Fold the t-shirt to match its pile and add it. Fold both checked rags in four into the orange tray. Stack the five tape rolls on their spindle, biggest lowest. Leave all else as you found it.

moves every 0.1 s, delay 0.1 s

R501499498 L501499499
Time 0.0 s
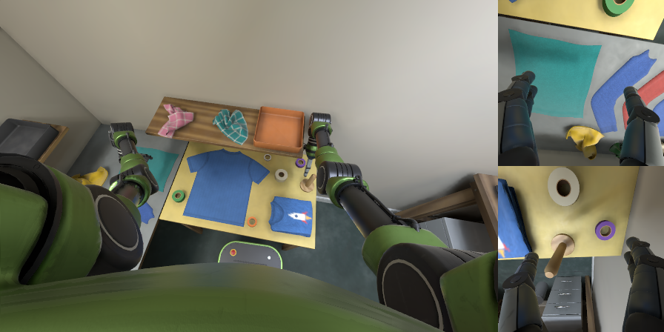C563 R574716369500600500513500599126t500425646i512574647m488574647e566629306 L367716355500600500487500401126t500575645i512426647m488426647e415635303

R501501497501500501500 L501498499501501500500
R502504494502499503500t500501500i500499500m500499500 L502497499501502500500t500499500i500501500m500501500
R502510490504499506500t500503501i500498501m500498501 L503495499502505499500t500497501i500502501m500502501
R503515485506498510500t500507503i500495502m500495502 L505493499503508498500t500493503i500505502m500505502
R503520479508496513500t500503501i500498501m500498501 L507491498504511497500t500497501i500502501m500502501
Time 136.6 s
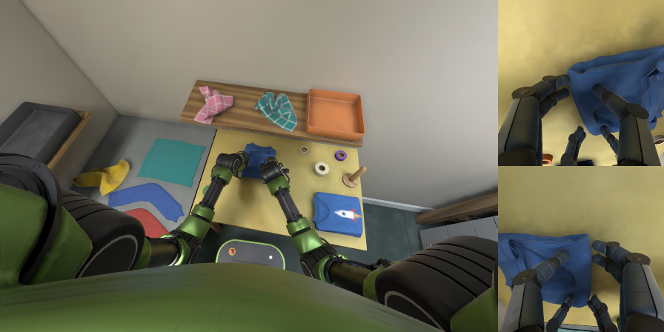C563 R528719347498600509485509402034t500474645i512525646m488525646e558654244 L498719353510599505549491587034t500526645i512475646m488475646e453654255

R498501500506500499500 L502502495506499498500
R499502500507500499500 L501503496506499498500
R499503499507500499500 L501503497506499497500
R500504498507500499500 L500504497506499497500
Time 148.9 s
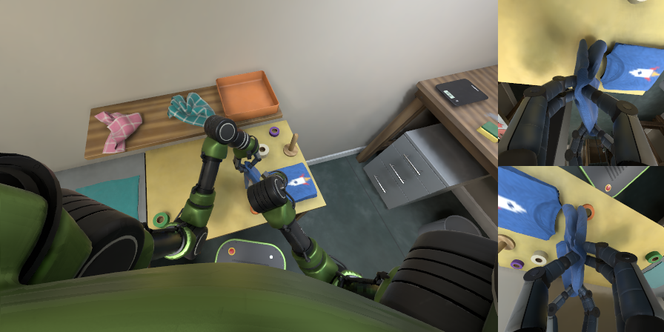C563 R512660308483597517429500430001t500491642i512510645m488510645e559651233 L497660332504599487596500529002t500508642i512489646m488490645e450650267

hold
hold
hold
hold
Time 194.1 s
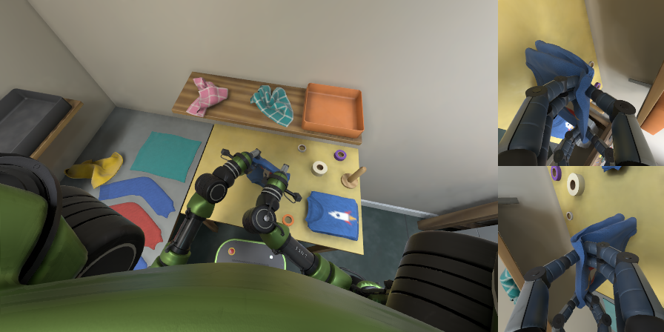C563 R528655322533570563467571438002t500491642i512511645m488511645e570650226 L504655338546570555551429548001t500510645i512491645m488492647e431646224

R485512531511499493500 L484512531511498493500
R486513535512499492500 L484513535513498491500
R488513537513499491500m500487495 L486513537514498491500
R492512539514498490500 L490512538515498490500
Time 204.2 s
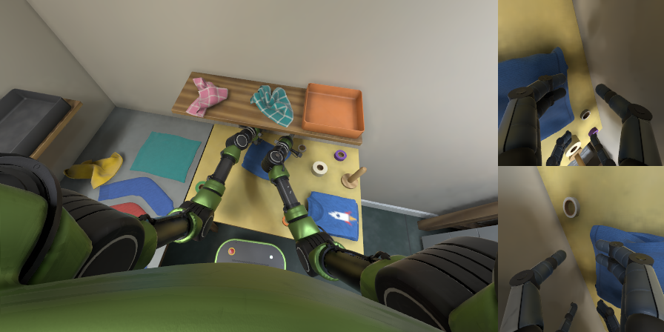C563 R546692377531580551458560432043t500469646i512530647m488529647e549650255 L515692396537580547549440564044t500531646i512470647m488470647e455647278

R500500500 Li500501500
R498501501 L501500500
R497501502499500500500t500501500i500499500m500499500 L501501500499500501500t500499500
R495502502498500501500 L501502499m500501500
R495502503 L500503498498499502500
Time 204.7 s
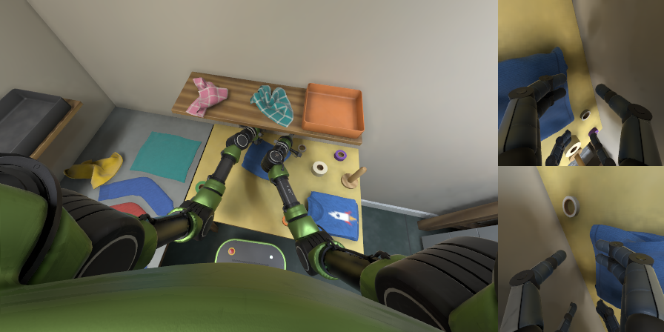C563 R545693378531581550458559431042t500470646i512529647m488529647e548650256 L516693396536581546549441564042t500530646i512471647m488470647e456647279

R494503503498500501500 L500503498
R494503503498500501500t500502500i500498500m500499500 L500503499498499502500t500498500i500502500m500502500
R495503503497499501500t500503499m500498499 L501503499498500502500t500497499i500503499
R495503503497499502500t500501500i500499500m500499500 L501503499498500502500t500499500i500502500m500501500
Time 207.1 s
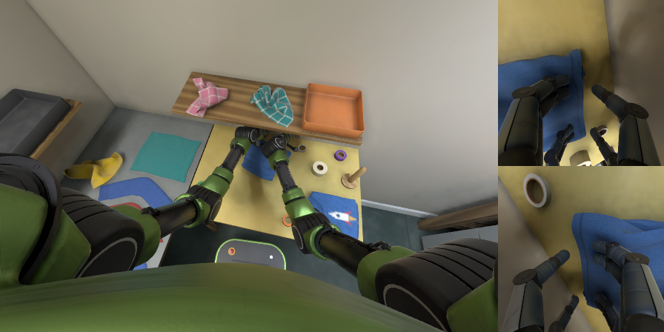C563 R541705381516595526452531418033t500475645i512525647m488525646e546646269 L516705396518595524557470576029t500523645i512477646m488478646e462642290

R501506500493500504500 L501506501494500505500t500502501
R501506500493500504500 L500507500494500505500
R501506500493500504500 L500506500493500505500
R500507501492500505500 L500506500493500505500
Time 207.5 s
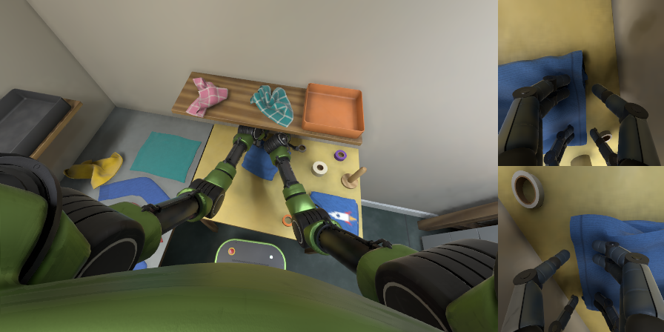C563 R541707382512598519450522416032t500475645i512524647m488524646e546644273 L517707396513598518558478578032t500525646i512476646m488476647e464639295

R501507501492500505500 L501506500492500506500
R501506501492500505500i500501500 L501506501493500505500i500499501
R501505500493500504500 L501505500493500505500
Ri500503501m500501501 Li500498501
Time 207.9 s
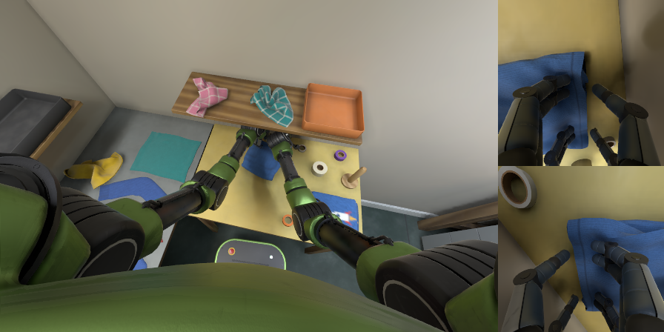C563 R541709382506599510449512415031t500475645i512523646m488524646e546642278 L517709396507599510559488580031t500525646i512477646m488476646e467635300

R500503499i500503501
R500503499499500501500i500504501
Rm500502501 Li500497501m500498501
Ri500505502
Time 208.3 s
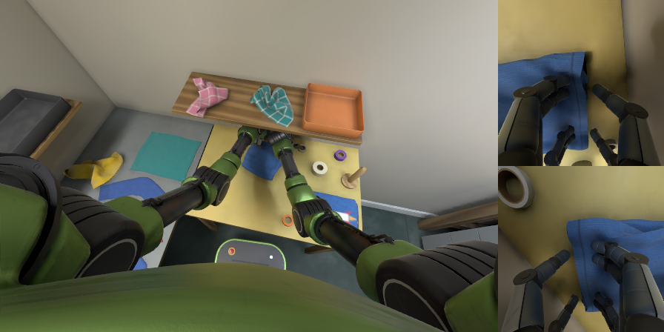C563 R541709382505600507449509414031t500475645i512523646m488523646e546642279 L517709396505600507560491580031t500525646i512477646m488476646e468634302

Li500496501
Ri500505502
R500501498502501499500i500505502m500503501 L500500498502500499500
R500500498503502499500t500499501i500506502m500504501 L499498498503500497500
R500499498504503498500i500507502 L499496497505500496500i500496502
R500498497505503498500t500499500 L498494497506500495500m500498501
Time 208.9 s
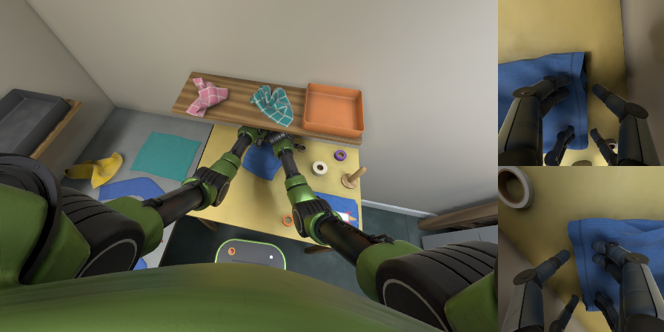C563 R541709382505599509448510415033t500474646i512524646m488525647e546642278 L517709396507599509559489580032t500525646i512476646m488476647e467635300

R500498497505503498500 L499493497507500495500m500498500
R500497497505503498500t500499499i500507501m500503500 L498492497507500495500
R500497497505504499500t500499500m500503500 L498492497507500495500i500498500m500500499
R501497498506504499500 L498492498507500494500m500501500
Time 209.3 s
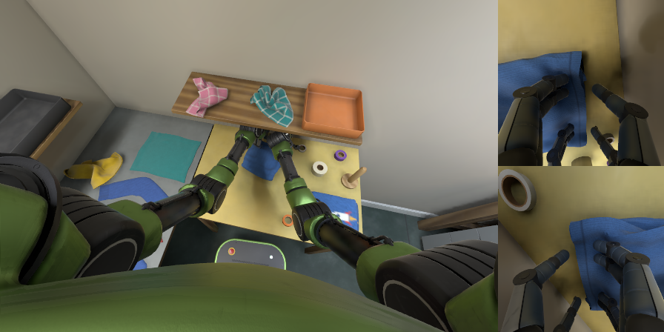C563 R541708382507599513446515417036t500473645i512527647m488527647e546643276 L516707396512598516559480578034t500525646i512474648m488474647e464639295

R501497498506504498500 L498492498507500494500i500500499
R501497498506504498500m500499500 L498492498507500494500i500502499m500501500
R501497497506504498500t500498500i500503500m500500499 L498491498507499495500
R501497497505505499500 L497492499507499495500
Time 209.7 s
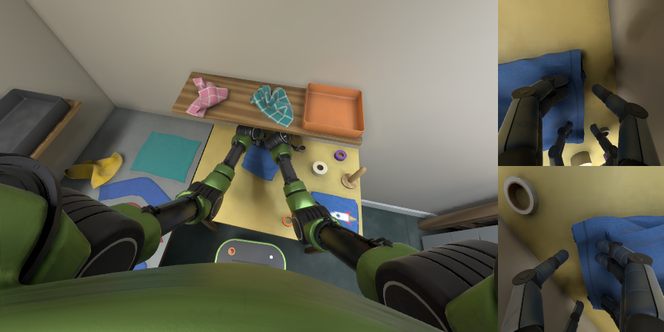C563 R542707382510598520442522422039t500473646i512530647m488528647e546644273 L516704395519595524557469576033t500525646i512474647m488475647e462642290

R501498498504507499500t500499500i500502500 L497492499506500496500i500501500
R502498498503508499500i500501500 L496493500506500496500i500501500
R502499498502509499500t500498500i500501500m500501501 L496493500505500496500
R502499498502508500500 L495494500505500497500
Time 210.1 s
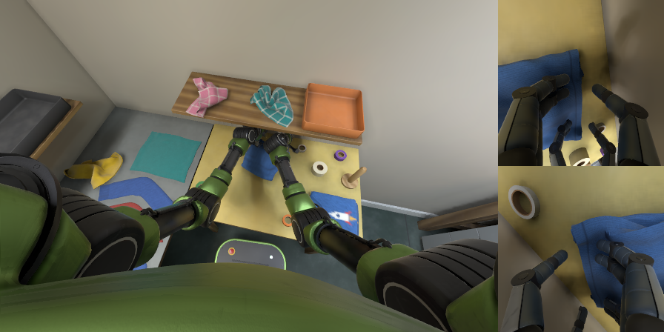C563 R542707381512597522437525427041t500471646i512531647m488528646e545644273 L515702396522593530555463575033t500525646i512475647m488475647e460644287

R502499498501508500500i500501499m500501500 L494495500504500497500
R502499498501507500500 L493495501503500498500
R502499498500507500500 L493496501503500498500
R502499498500506500500 L493496501
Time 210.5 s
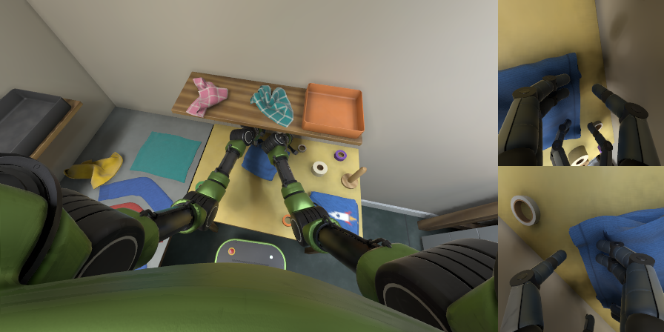C563 R543707381514596523431526433043t500469646i512531646m488529646e545644274 L513700396525591534554458573033t500525646i512475647m488475647e458645285

R502499498500506500500i500500501 L494496501502500498500
R502499498500506500500 L493496501502500498500
R502499498500506500500t500498500i500501500m500501500 L493496501502500498500
R502499499500506500500 L493496501502500499500
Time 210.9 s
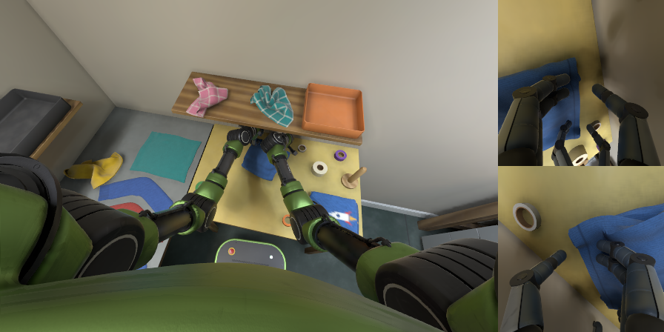C563 R544707380516596521426526438044t500469646i512531647m488530646e544643275 L511700397527589536553455572033t500525646i512475647m488475647e457645284

R501499499500506500500t500499500i500502500m500501500 L493497501502500499500
R501499499501505500500 L493497501502500499500
R502500498501505500500 L493497501502500499500
R502500498500505500500 L493497501502500499500
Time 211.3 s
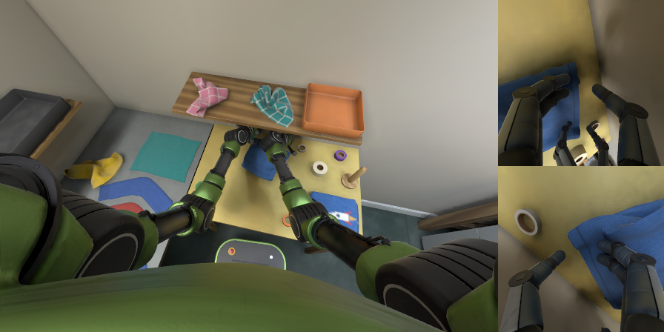C563 R544707380517596521422526443046t500468646i512532647m488531646e544643276 L509699398528588538552453571033t500525646i512475647m488475647e456646283

R502500498500505501500 L493497501502500499500
R501499498500505501500 L493497501502500498500
R502499498500505500500 L493497501
R502499498500505500500t500498500i500502500m500502500 L493498501502500498500
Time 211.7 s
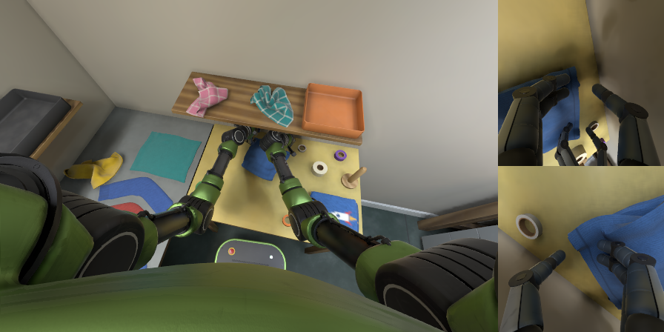C563 R545707380517596520419525447046t500468646i512532647m488531646e543642277 L507698398530587540552451570033t500525646i512475647m488475647e455646282

R501499498500505500500 L493498501
R501499498500505501500m500501500 L492498501502500499500
R501499499500505500500 L492498501
R501499499500505500500 L492498500502500499500
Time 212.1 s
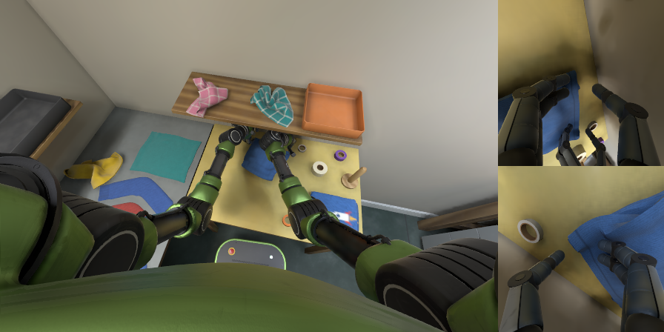C563 R545706380518597519416525451049t500466646i512533646m488532646e543641278 L504698399531586541551449569033t500525646i512475647m488475647e454646281

R501500499500505500500 L493499500
R501500498500504501500 L493499500502500499500
R501500499500504501500 L492499500
R501499499500505501500i500500501 L492499500502499499500
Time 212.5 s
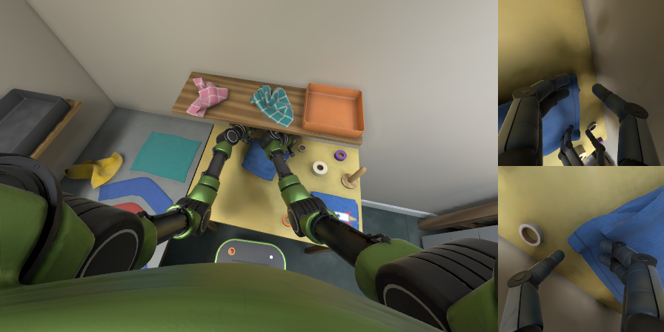C563 R545707379519597518414525456049t500466646i512533646m488532646e543641280 L502697399532585543551447568033t500525646i512475647m488475647e453647281

R501499499 L492499500
R501499499500503501500 L493499500
R501500499 L493499501
R501500499499501502500 L493499500
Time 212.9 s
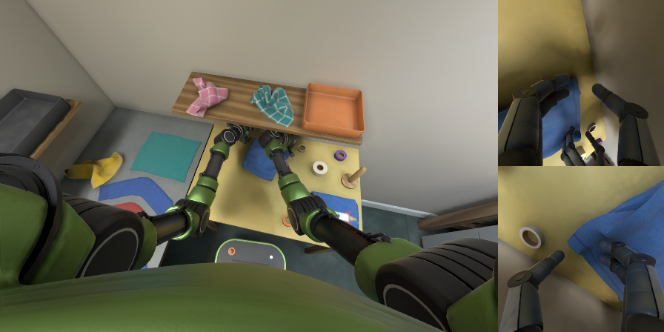C563 R546707379518597517412524459049t500466646i512533647m488533646e543640281 L499697400532584544550446568033t500525646i512475647m488475647e452647280

R501501499499501502500 L493499500
R501501499499501502500i500500499 L492499500
R501501498499501502500 L492499501
L492499501500499500500
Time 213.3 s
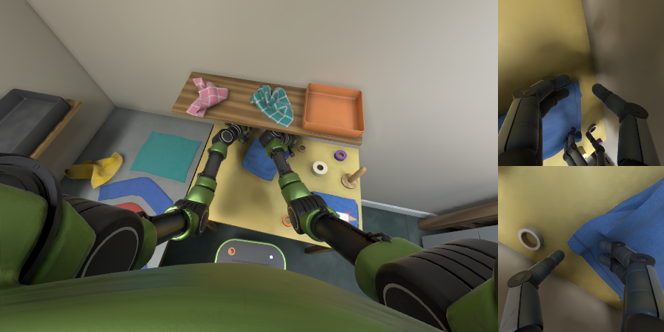C563 R546707379516597516411521460049t500466646i512532647m488533646e543640281 L497697400532584544550446568033t500525646i512475647m488475647e452647280

R501500499499501502500 L493499500
R501500499 L493499500
R501500499499501502500 L493499500
R501501499 L493499501
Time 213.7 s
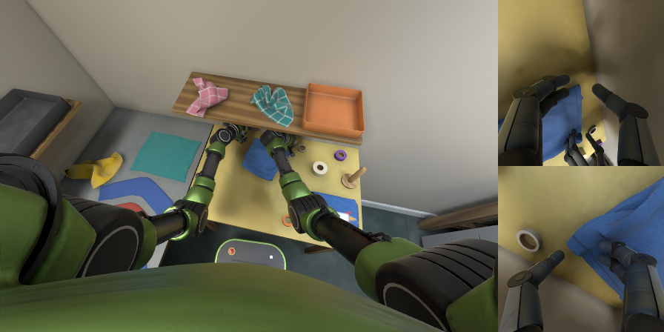C563 R549711377515598514410519461049t500466646i512532646m488533646e545644279 L498702399532584544550446568033t500525646i512475647m488475647e453651278

R501501499500501502500 L493499500
R501501499500501502500 L493500500
R500501499499501502500 L492500500
R500501499i500501501m500500501 L492500500500499500500
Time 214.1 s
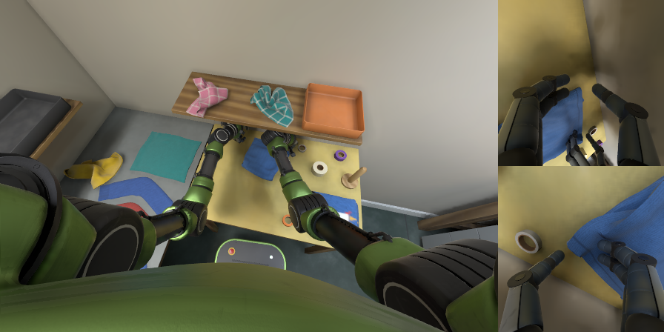C563 R549712377513598514409517462049t500466646i512532646m488533646e546644280 L495702399532584544550446568033t500525646i512475647m488475647e453651278

R500502499499501501500 L492499500
L493499500
R501501499500501502500 L493499501
R501502499499501502500 L493500501
